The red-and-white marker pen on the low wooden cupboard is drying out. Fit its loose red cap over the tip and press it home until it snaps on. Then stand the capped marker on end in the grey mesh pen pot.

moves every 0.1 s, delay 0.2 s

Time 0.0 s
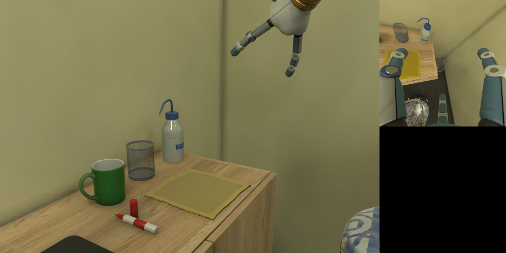C515 R542505450470564571591497542142t500418647i571541647m429541647e617456348

hold
R496503498499498498500t500506500i495497500m505497500
R489509494497495494500t500512500i490494500m510494500
R480518489494489490500t500511500i490494500m510494500
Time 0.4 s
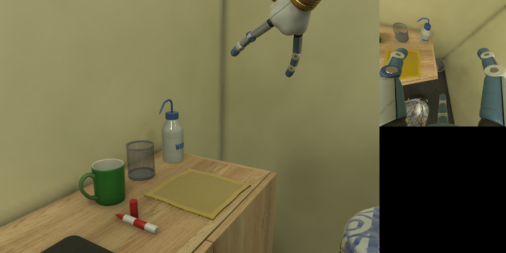C515 R541505450470564570590497542142t500418647i571541647m429541647e617456348

R471526484490483487500t500509499i491495499m509495499
R464531481489477487500t500506500i491495500m509495500
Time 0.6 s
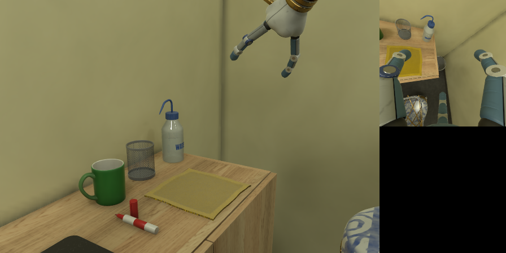C515 R538508448470568567588493547130t500427647i563536647m437536647e616456350

R461535479490472489500t500505500i490495500m510495500
R460537477493470492500t500506500i490494500m510494500
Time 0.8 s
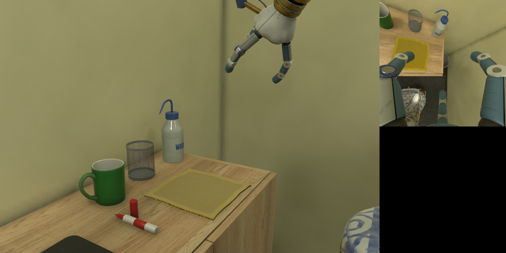C515 R531514444468576557579488560119t500432647i558533647m442533647e614455356

R458538476498470494500t500507500i490494500m510494500
R457540475503471495500t500508500i490494500m510494500
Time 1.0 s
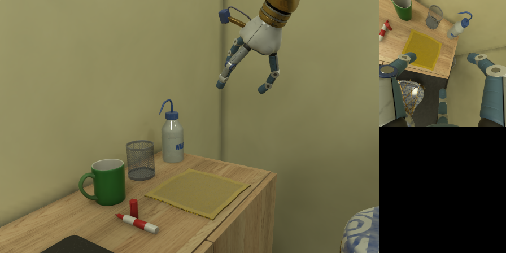C515 R523522439464582544564487576108t500435647i552530647m448530647e611453364

R457540474506472496500t500508500i490494500m510494500
R458539474508473497500t500508500i490494500m510494500
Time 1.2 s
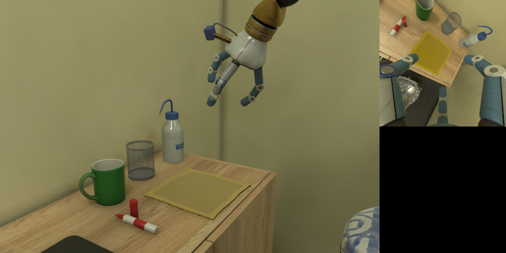C515 R513530434459584536545485588096t500440647i546527647m454527647e606453369

R457539474509473497500t500508500i490494500m510494500
R456540474508474495500t500508500i489494500m511494500
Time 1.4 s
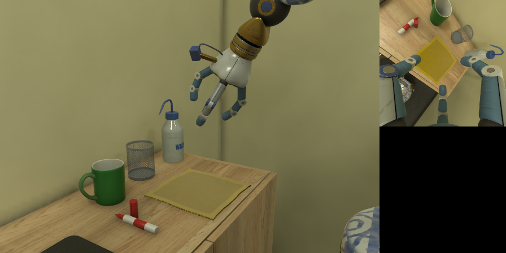C515 R504539428455584531526479594083t500445647i540523647m460523647e600454375

R456539474507476493500t500510500i495497500m505497500
R458537476503480488500t500512500i495497500m505497500
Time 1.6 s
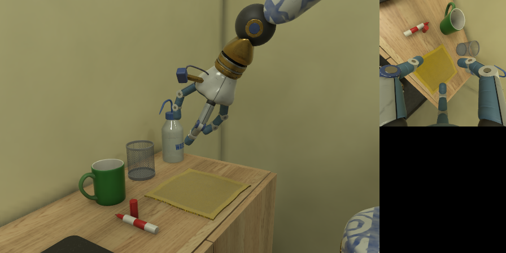C515 R495548423452584528506472596071t500450647i535520647m465520647e593455379

R461533478498484481500t500512500
R465528482495488477500t500501499i497498499m503498499
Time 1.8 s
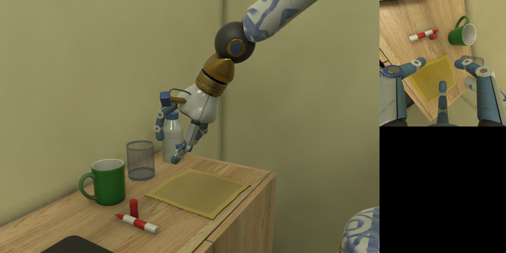C515 R485556417454586523488468594061t500456647i531518647m469518647e583458384

R470524485492492476500t500508498i487493496m513493496
R473522486491493477500t500503500i499500500m501500500
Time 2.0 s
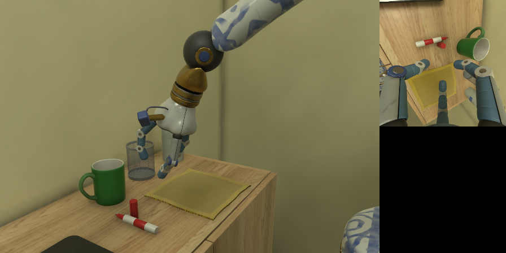C515 R477563413467593517473474593053t500463647i529516647m471517647e572464390

R474521487490492480500
R478518489491492485500t500501500i501501500m499501500
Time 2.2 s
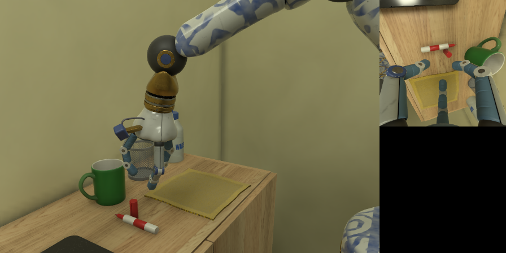C515 R472568409483598509465485592043t500465646i523513645m477513645e560473395

R485512493494495490500t500502500i503501500m497501500
R492506496497497495500i502501500m498501500
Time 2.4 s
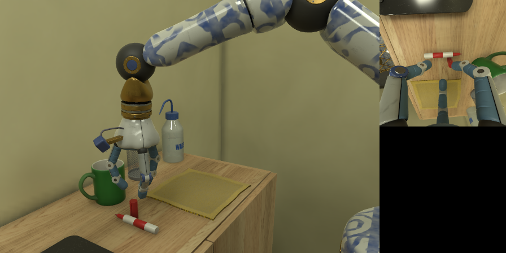C515 R467573406497600501458498591046t500466646i526515646m474515646e548485397

hold
R499500500500500500500
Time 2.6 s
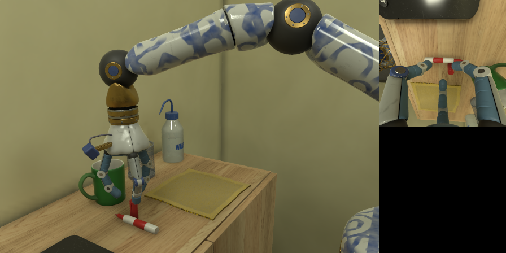C515 R464575405504600497455504589045t500468646i526515646m474515646e541495398

hold
hold
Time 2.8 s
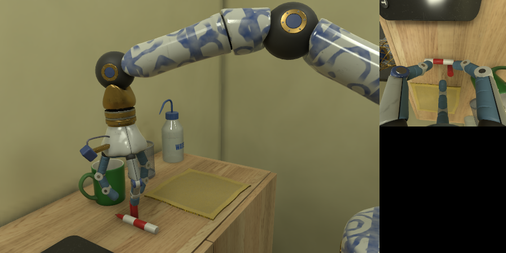C515 R464575404504600497454505589047t500468646i527516646m473516646e540497397

hold
hold
R501509500
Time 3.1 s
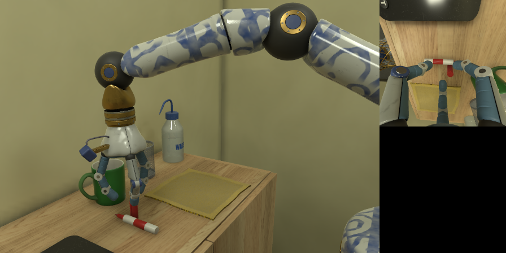C515 R464575404505600497454505589047t500468646i527516646m473516646e540497397

R502519500500501500500
R502527500
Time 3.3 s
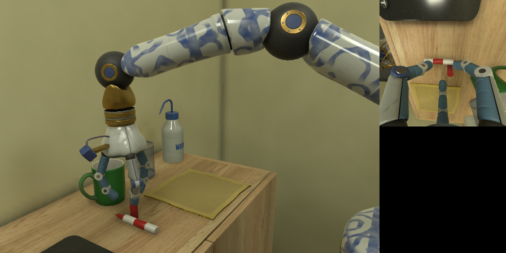C515 R464576404504600497454505589047t500468646i527516646m473516646e540497397

R502530500500501500500
R501527500
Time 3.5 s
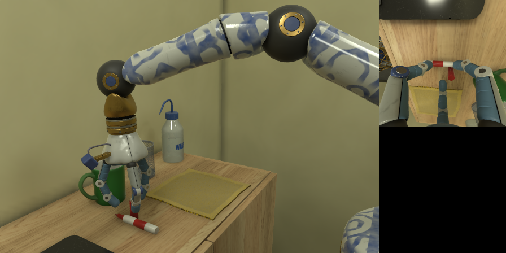C515 R464581404505600497455505589047t500468646i527516646m473516646e539498398

R500520500
R501513499
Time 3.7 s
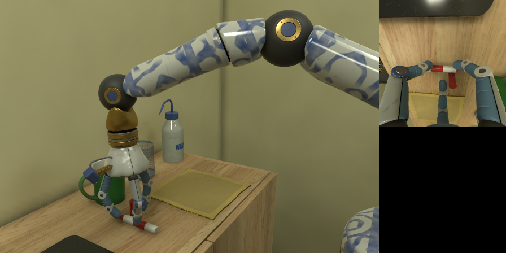C515 R464587404505600497455505589047t500468646i527516646m473516646e538500398

R501508499
R500503500
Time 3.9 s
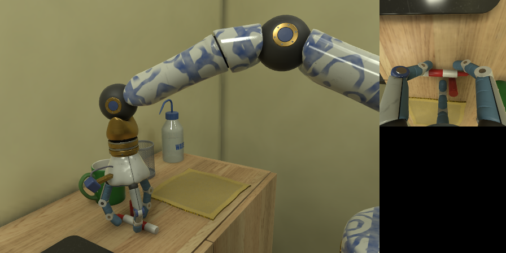C515 R464591404505600497455505589047t500468646i527516646m473516646e538502398

Ri501500501
hold
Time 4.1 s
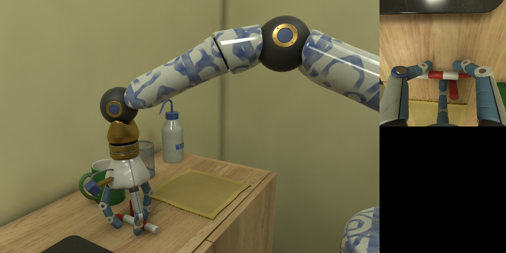C515 R464592404504600497455505589047t500468646i527516646m473516646e537502398

hold
R501502501t500505500i497499501m504498500
R502502502t500510500i492496501m509495500
Rt500511500i491495501m509494500
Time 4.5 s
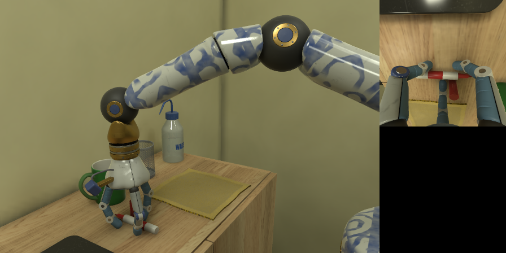C515 R464592404504600497455504589047t500469646i527515646m473516646e537502398

Rt500511500i490495500m510494500
R501502500t500504500i491495500m505497500
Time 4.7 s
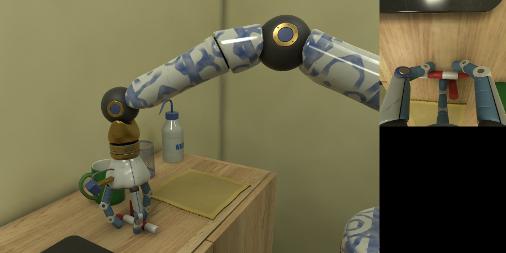C515 R464592405504600497455504589036t500475646i524513646m478513646e538502399

R501501500t500502500i496498500m501499500
R500493498t500498500i496498501m499501500
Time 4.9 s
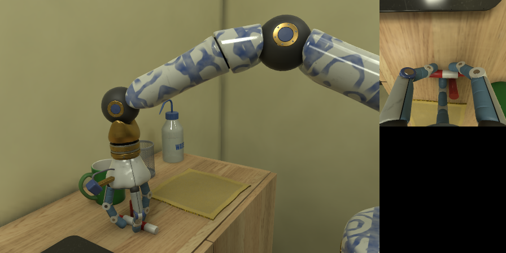C515 R464592405504600497455504589025t500481647i518510646m482510647e538502399

R499483497500500501500t500502499i498500499m504498498
R498468495501497506500t500506498i494497497m509495497e514476501
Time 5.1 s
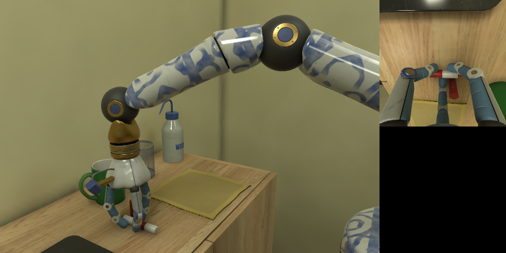C515 R465592405504600497455504589024t500481647i517509647m481511647e538502399

R498460494502495512500t500508497i493496495m511494495
R499464494503492519500
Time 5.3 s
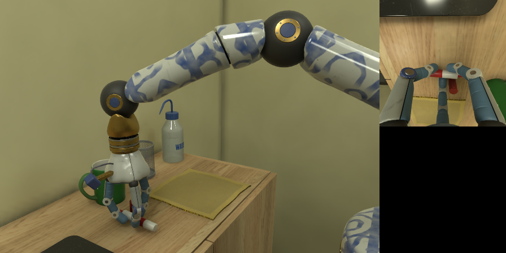C515 R464587404502600497455503589022t500481646i515508647m482510647e538500398

R500476493503490524500i494498497m507497497
R501488492504489527500
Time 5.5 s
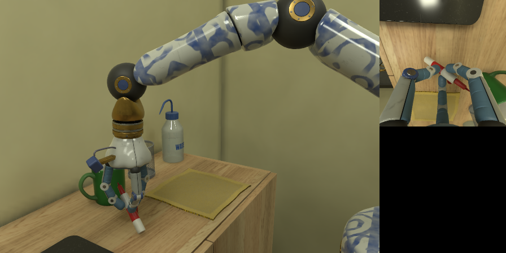C515 R463577402487599500449493586014t500487644i514506645m485507645e547487399

R501496492504488527500t500501500i493499498
R502500492504488527500m507498497
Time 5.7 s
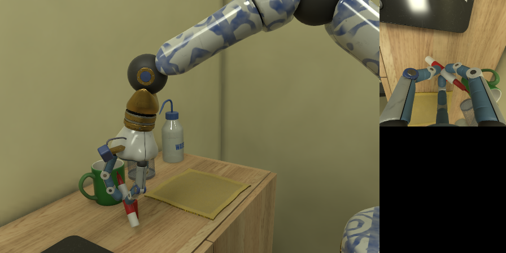C515 R463574401473596501446484582014t500487644i514506645m485507645e551483399

R502501493504488527500
R501501493504489527500m508499497
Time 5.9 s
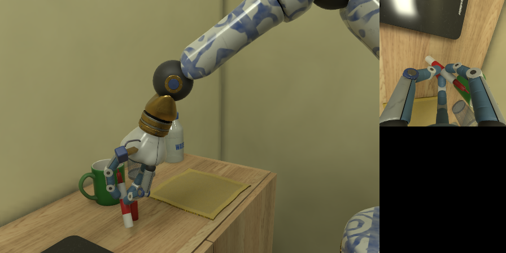C515 R462574399454589501443470576014t500487644i514506645m485506645e558476398

R500502493503489527500
R500502492503488528500
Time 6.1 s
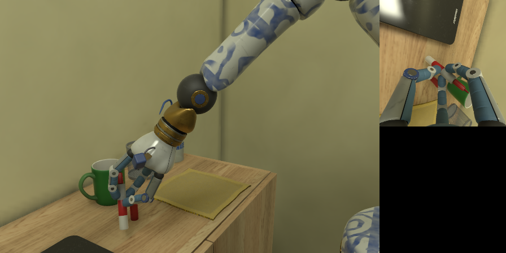C515 R462574398437578499444456570014t500487644i514506645m485506645e562473397

R500501493504488528500
R500501494504489528500
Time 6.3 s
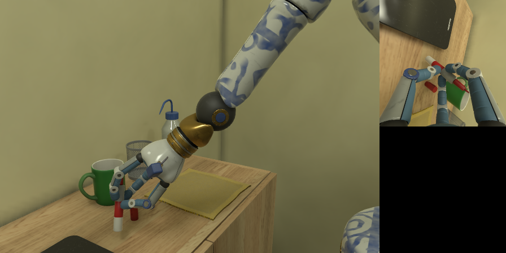C515 R462574396423564495448444564014t500487644i514506645m485507645e562472396

R499502494504489527500
R499506495504489526500
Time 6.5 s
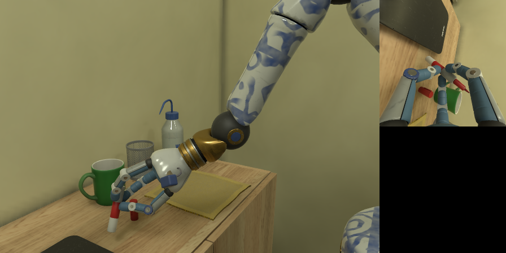C515 R462574394413548490456432558014t500487644i514506645m485507645e560474397

R499509496504490524500i493499497m508499497
R499511499503493518500
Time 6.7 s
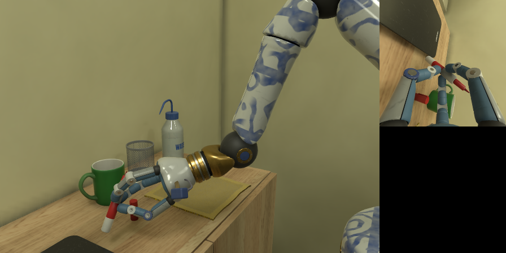C515 R461574393406531483465422552014t500487644i514506645m485507645e556479401

R499511501501496512500
R500507500500498506500
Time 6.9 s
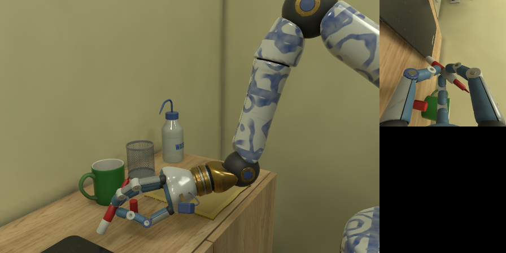C515 R461576392404514477476415547014t500487644i514507645m485507645e549491408

R500503500500499502500
hold
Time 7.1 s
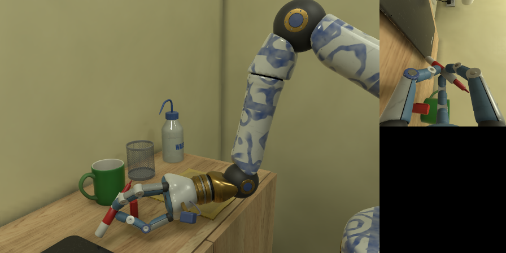C515 R461578392403510476480414547014t500487644i514507645m485507646e548494409

hold
R500499500502499497500i492500497
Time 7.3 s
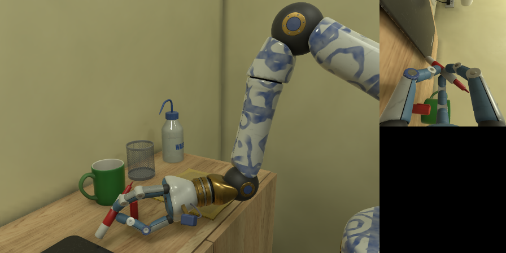C515 R461578392404509475480414547014t500487644i514507645m485507646e547496410

R500498500505498494500m509499497
R499497501509498490500
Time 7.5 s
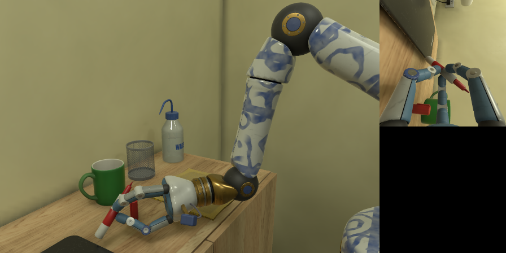C515 R461578392404509475479414546014t500487644i514507645m485507646e547496410

R499497502511497486500i493499497
R499497502512497484500
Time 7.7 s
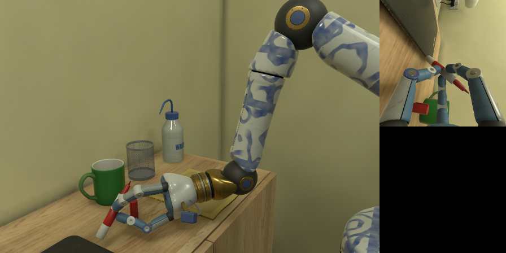C515 R461578392405516474474413542014t500488644i514507645m485507646e548493409

R499497501513496484500
R499497501513496484500m509499496
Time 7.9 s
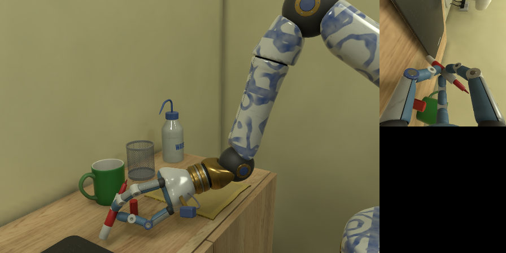C515 R461578392408528474464413534014t500488644i514507645m485507646e551487405

R499496501513497484500t500499500
R499496501512497485500
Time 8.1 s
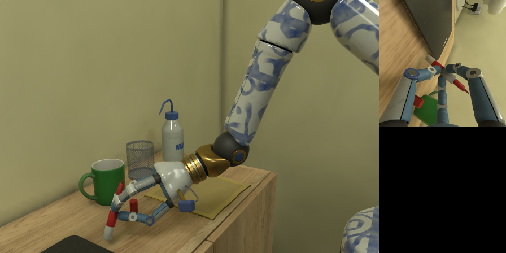C515 R461578393413541474453415524014t500488644i514507645m485507646e553482401

R499497501511497486500e508489488
R499498501509498489500t500501500i494497498m507498497
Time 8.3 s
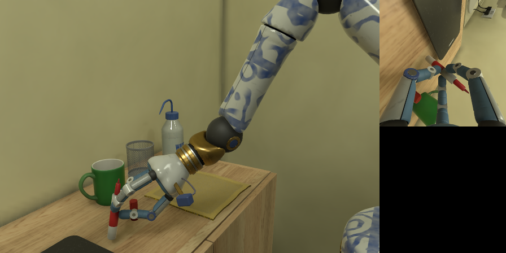C515 R461577393419553477443419515014t500487644i514507645m485507646e556478398

R499498501506499492500
R499499501503499496500i494498497
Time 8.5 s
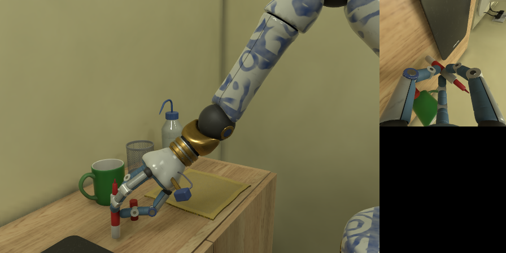C515 R461577393425563480435424508014t500487644i514507645m485507646e558475395

R500500500
Ri493499497
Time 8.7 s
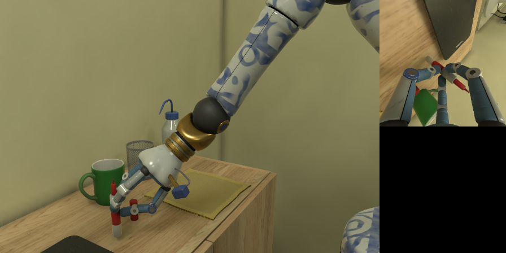C515 R461577393428567482432427505014t500487644i515506646m485507646e559474395

hold
hold
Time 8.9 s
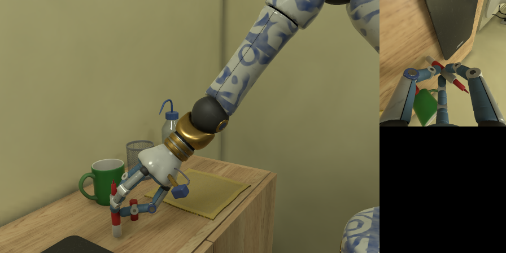C515 R461577393428567482431428504014t500487645i514506645m485507646e559474395

R500501500
R500502500
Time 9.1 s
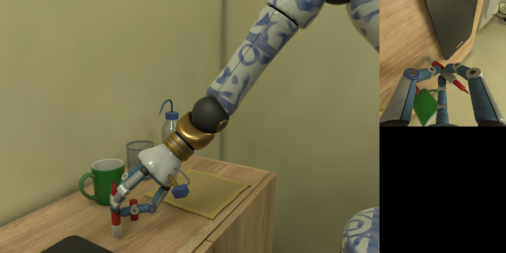C515 R461577393428567482431428504014t500487645i514506645m485507646e559474395

R500502500500500499500t500501499
R500502500
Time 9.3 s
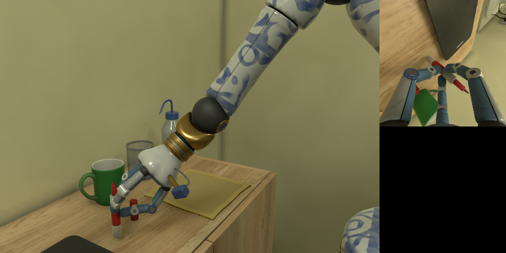C515 R461577393428567482431428504014t500487645i514506645m485507646e559474395

hold
R500501500
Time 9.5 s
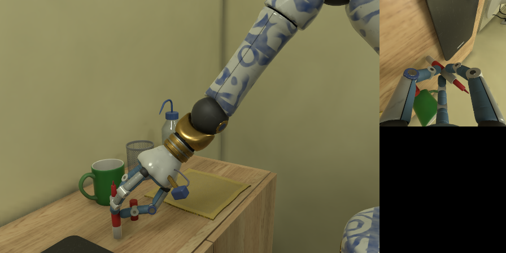C515 R461578393429568482431428504014t500487644i514506645m485507646e558475395

R500502500
R500503500
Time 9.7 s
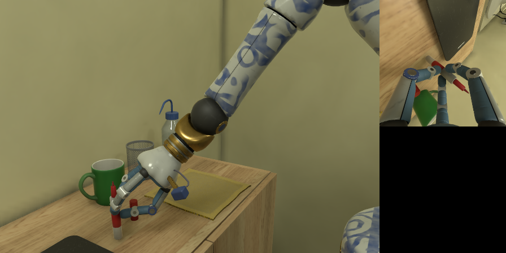C515 R461578393429568482431428504014t500488644i514506645m485507646e558475395

R500503500i493499498
R500503500
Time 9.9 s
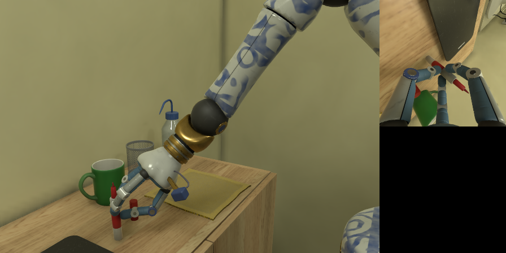C515 R461579393429568482431428504014t500488644i514506645m485507646e558475395

R500503500m508499497
R500503500i493499497
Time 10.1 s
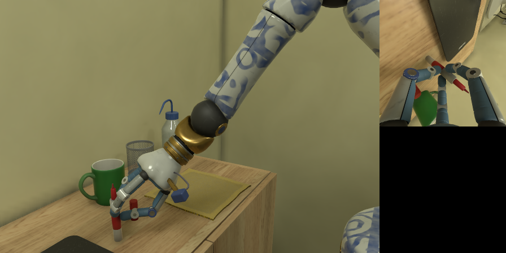C515 R461579393429568482431428504014t500488644i514507645m485507646e557475395

R500503500
R500500500
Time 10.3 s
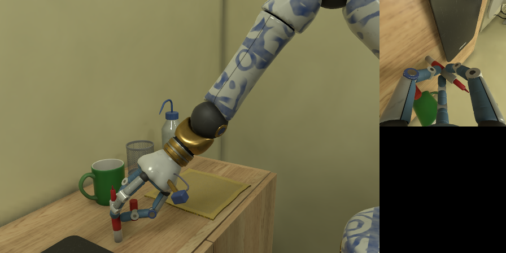C515 R461580393429568482431428504014t500488644i514507646m485507646e557476395

R500499500t500500501
Ri494498497m506497497
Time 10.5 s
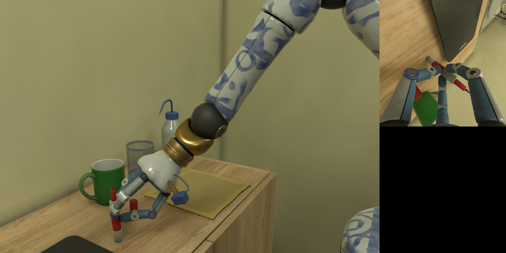C515 R461580393429568482431428504014t500488644i514507646m486507646e557476395

hold
Rt500501499
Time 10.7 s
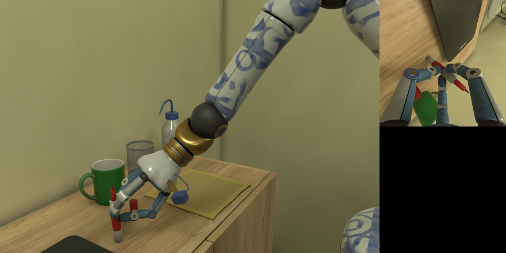C515 R461580393429568482431428504014t500488644i514507646m485507646e557476395

Rm507499497
Ri495499498m506499498
